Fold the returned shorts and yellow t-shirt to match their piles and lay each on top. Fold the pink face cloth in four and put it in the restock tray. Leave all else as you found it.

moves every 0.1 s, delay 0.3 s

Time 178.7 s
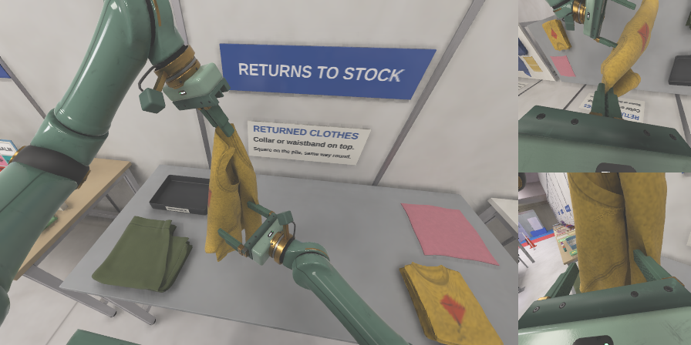C542 R489609325422509562563500578100e577616236 L488553338544589512423531556002e416555311 E510542

hold
hold
hold
hold
hold
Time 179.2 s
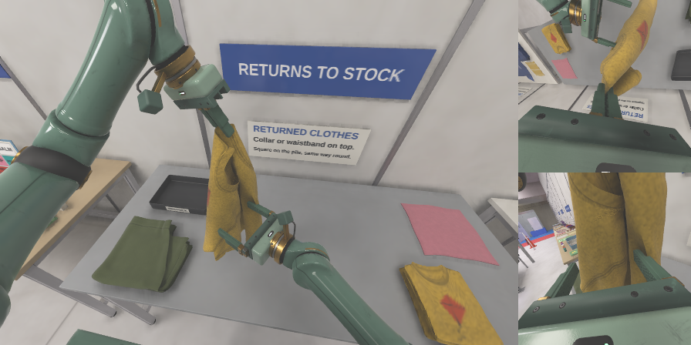C542 R489609325422509562563500578100e577616236 L488553338544589512425529559002e416555311 E510542

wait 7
R500500500500498500500
R500500500500496501500
R500500499500494501500
R500500499500492500500
R499500499500491500500
R498499499500491500500
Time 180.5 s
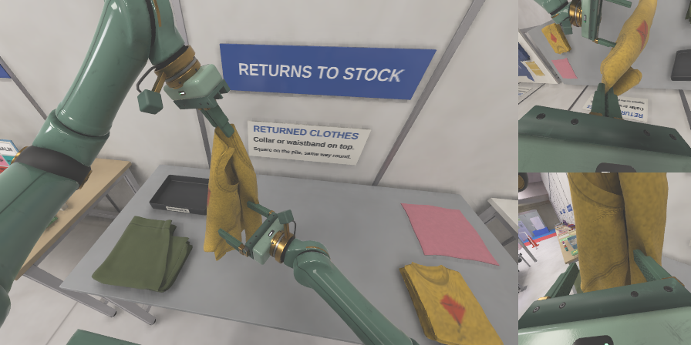C542 R489609325421509560561500580100e580615239 L488553338544589512425529559002e416555311 E510542

R496498496501490501500e529465543 L500499500500501500500
R497499498500491500500e530450553
R495500498500492500500
R500502499500493500500e511420567
R509504503500494498500e503427552
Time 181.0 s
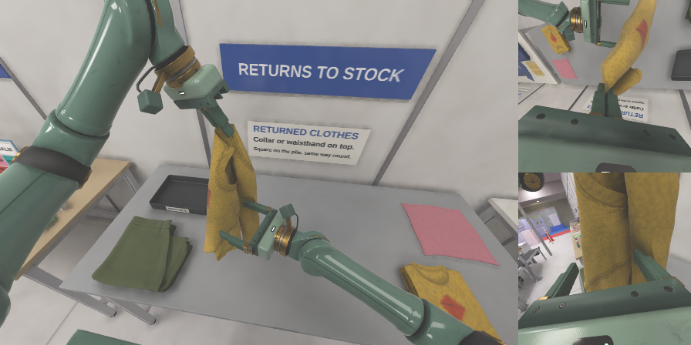C542 R487608324411507546546500589100e596598260 L488553338544589512425529560002e416555311 E510542

R509503504500493498500
R502500500500491499500
R499500498500491499500
R498500499500491500500
R498501500500491500500
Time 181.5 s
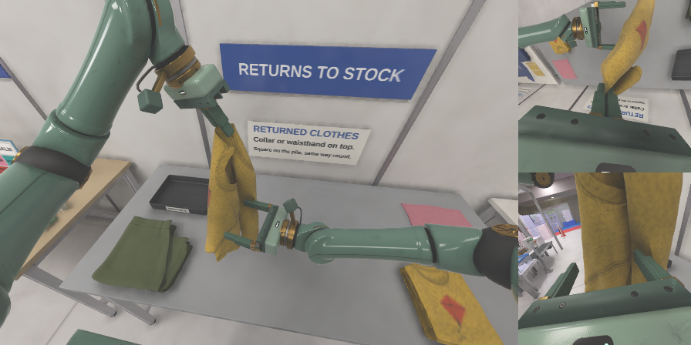C543 R488610325407508536537500593100e599571281 L488553338544589511425529560002e416555311 E510542

R497500499500491500500
R498500499500492499500 L500499499
R498500499500492500500
R498500499500491500500
R497500499500491500500
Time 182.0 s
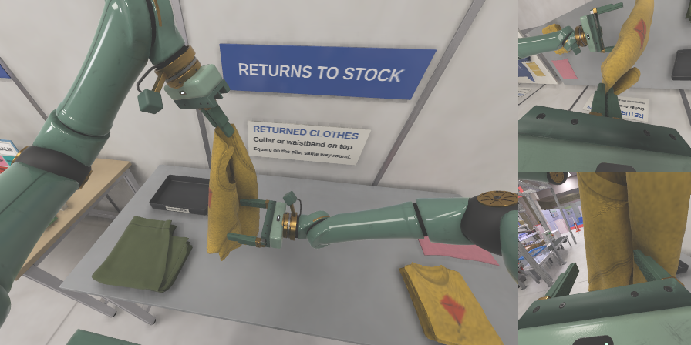C542 R487610324403508521521500598100e592561288 L488553338544589511425529560002e416555311 E510542

R498500500500492500500
R498500500500493500500e492499502
R498500499500495500500
R499500499500497500500
hold
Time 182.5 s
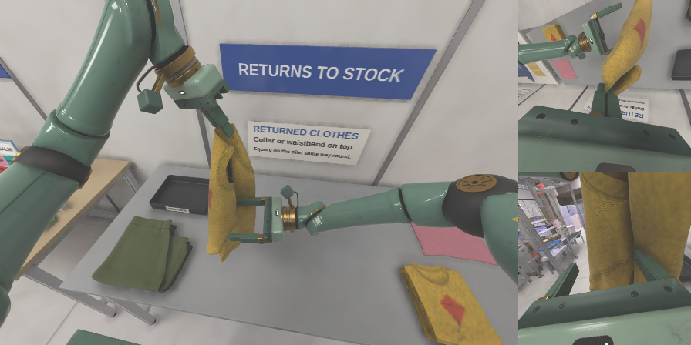C542 R486610324400508504504500600100e584557292 L488553338544589511425529560002e416555311 E510542

hold
R500500499
hold
hold
hold
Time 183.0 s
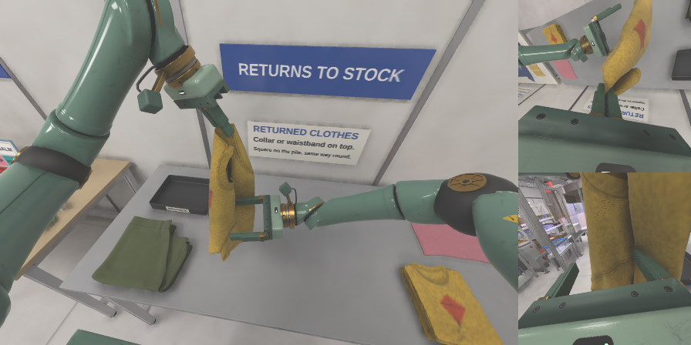C542 R486610324400508501501500600100e583557292 L488553338544589511425529560002e416555311 E510542

hold
hold
hold
hold
hold
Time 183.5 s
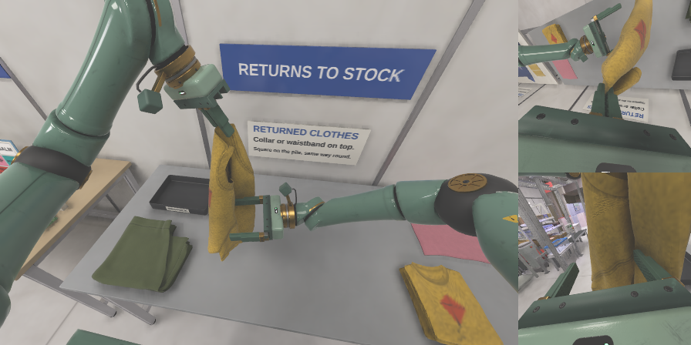C542 R486610324400508501501500600100e583557292 L488553338544589511425529560002e416555311 E510542

hold
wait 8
R499500499500500500460e502503499
R498500500500500500460e502505498
R498500500500500500460e502505498
R498500500500500500460e502504498
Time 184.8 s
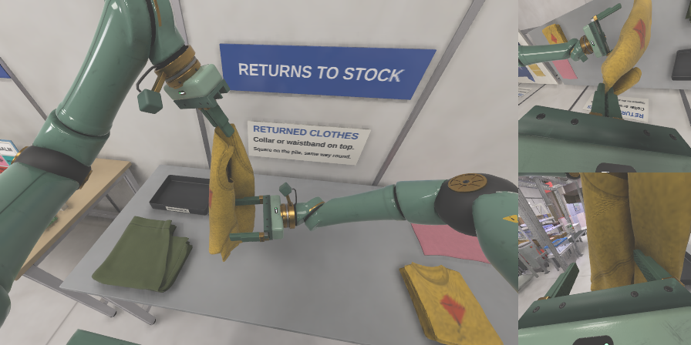C542 R486610324400508501501500600100e583557292 L488553338544589511425529560002e416555311 E510542

R497500500500500500460
R498500500501500500460
R498500500500500500490
R498500500500500500491
R497500500500500500491
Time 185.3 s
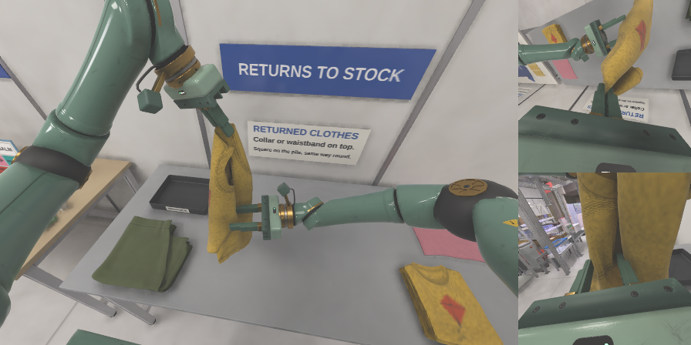C542 R485610324400508501501500600027e584559291 L488553338544589511425529560002e416555311 E510542

hold
R498500500500500500495
R498499500
R498499499
hold
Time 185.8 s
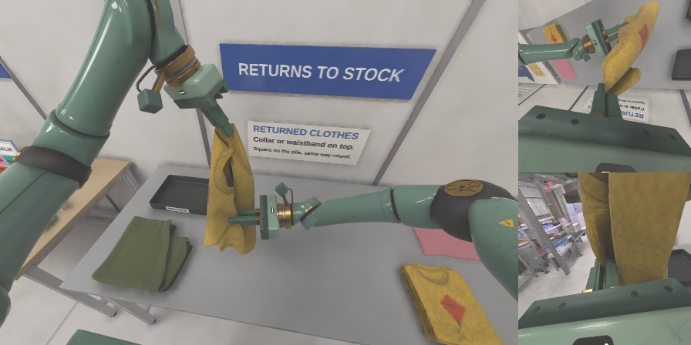C542 R483611325400508501501500600006e583560291 L488553338544589511425529560002e416555311 E510542

hold
hold
hold
R500500500
hold
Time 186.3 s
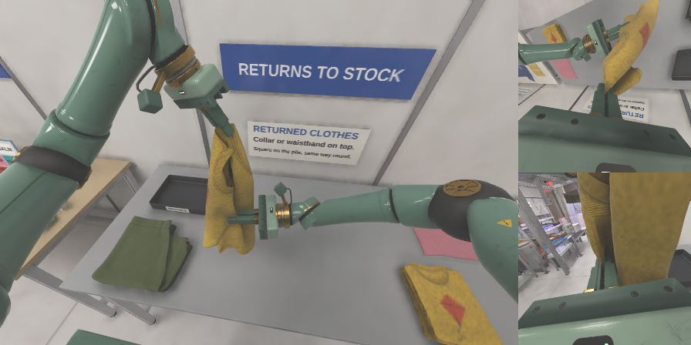C542 R483611325400508501501500600004e582560291 L488553338544589511425529560002e416555311 E510542

hold
hold
hold
hold
hold
hold
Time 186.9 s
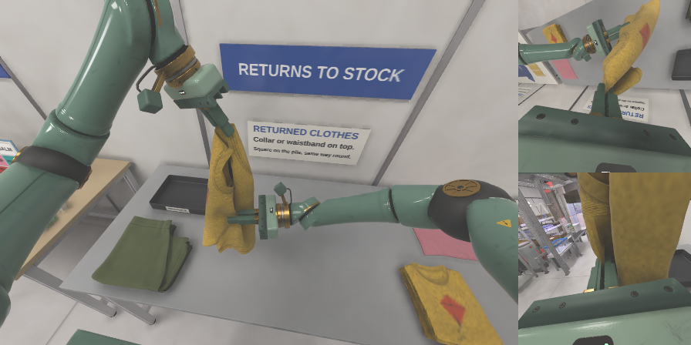C542 R483611325400508501501500600004e582560291 L488553338544589511425529560002e416555311 E510542

hold
hold
hold
hold
hold
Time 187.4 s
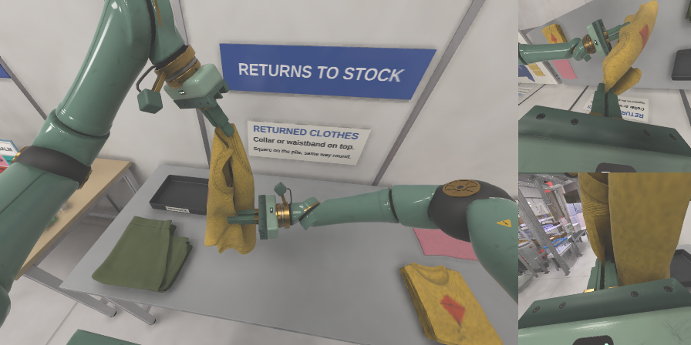C542 R483611325400508501501500600004e582560291 L488553338544589511425529560002e416555311 E510542

hold
hold
hold
hold
hold
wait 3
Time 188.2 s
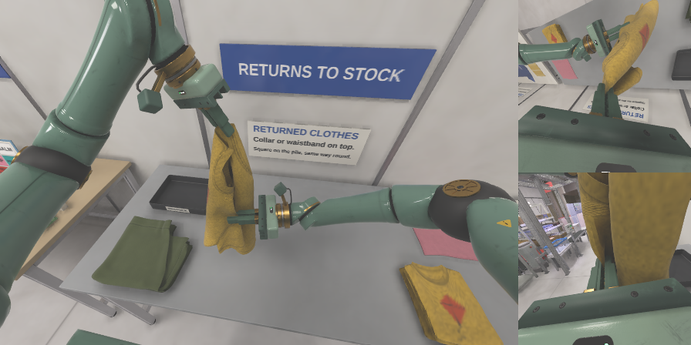C542 R483611325400508501501500600004e582560291 L488553338544589511425529560002e416555311 E510542

hold
hold
hold
hold
hold
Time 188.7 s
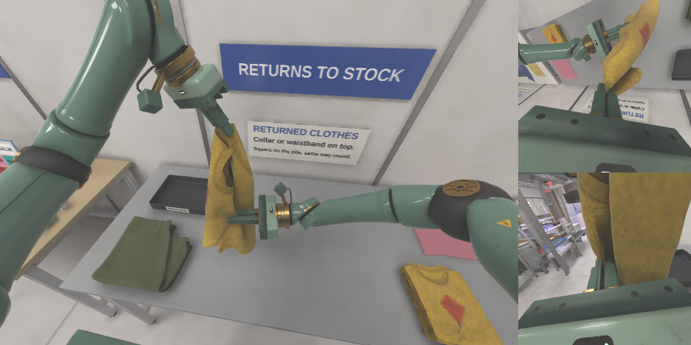C542 R483611325400508501501500600004e582560291 L488553338544589511425529560002e416555311 E510542

hold
R503500499501500499500 L500499499499497500500
R506500499501500498500 L500500499498495499500
R510499498501501497500 L500500499496493498500
R512499498502501496500 L500500500495491498500
R513499499502501496500 L500499500495489498500
R513499500502501496500 L501500500495489498500
R514498500502502496500 L501500501494489498500
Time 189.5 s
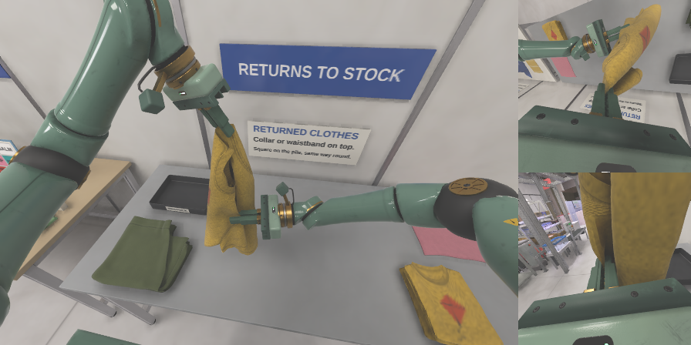C542 R486611324401511502502499600004e586557291 L488553338545589511421533552002e415555311 E510542

R515498499502501495500 L500500501494489498500
R515497501502501495500 L500500501494489498500
R515497501502501496500 L501501501494489498500
R515496501502501496500 L501501501494489498500
R515496501502501496500 L501501501495489498500
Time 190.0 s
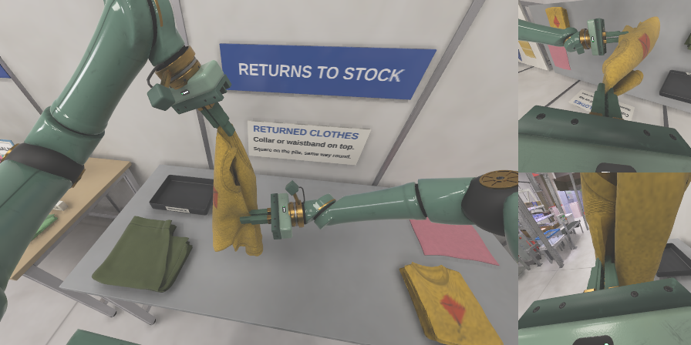C542 R492610324402518504504495600004e591553290 L488553338545588511415539534002e414554311 E510542

R516495502502501496500 L501500502495489498500
R516495501502501496500e514491494 L500501502494489498500
R516494502502502495500 L501501502494489498500
R516494502502502495500 L501501502495489498500
R516494503502501496500 L501501502495489498500
